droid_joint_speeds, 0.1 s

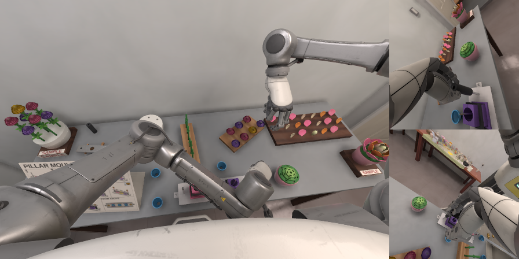R joints 68 71 -76 97 -67 105 41, 452 -322 341, 0 0 -100, -100 -1 0, 58, tips 13 14 134, 26 88 136, 7 88 135, -11 44 71. L joints 60 -6 -106 105 10 -84 73, 305 -260 146, 23 11 -97, -50 86 -2, 16, tips 16 -35 134, 26 -69 135, 7 -67 135, -11 -47 60. Torso joints 918. Base. Head -6 55. Camera 127 -11 785, 56 -6 -82, -11 -99 0

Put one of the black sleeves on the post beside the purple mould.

[0.01, 0.00, 0.00, 0.00, 0.01, 0.01, 0.00, 0.44, 0.000, 0.000, 0.000, 0.000, 0.000, 0.000, 0.000, 0.000, 0.000, 0.000, 0.000, 0.000, -0.42, 0.01, -0.01, -0.31, -0.30, 0.18, -0.26, 0.98, 0.000, 0.000, 0.000, 0.000, 0.000, 0.000, 0.000, 0.000, 0.000, 0.000, 0.000, 0.000, -0.005, 0.000, 0.000, 0.00, 0.00, 0.00]
